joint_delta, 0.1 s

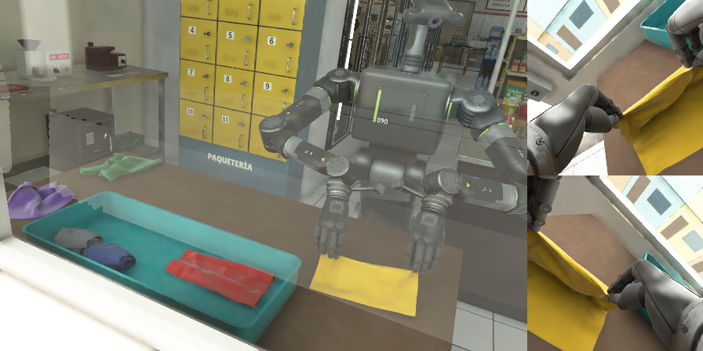R joints 64 21 -81 90 26 -63 63, 556 -5 882, 14 4 -99, 96 24 15, 0, tips 14 38 125, 21 50 125, 7 49 127, -12 47 122, -28 49 109. L joints 45 41 -55 108 22 -73 56, 526 179 902, 15 0 -99, -99 1 -15, 0, tips 13 -48 122, 22 -49 125, 2 -49 126, -13 -47 122, -28 -48 110. Torso joints 333. Base. Camera 1489 221 1463, -83 -40 -38, -46 88 9

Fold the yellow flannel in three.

R476514493532453501524501t506539480i497479490m498488493r500501500l500500500 L462511492528449514529500t507471482i496519490m503512492r500500500l500500500 B500500500
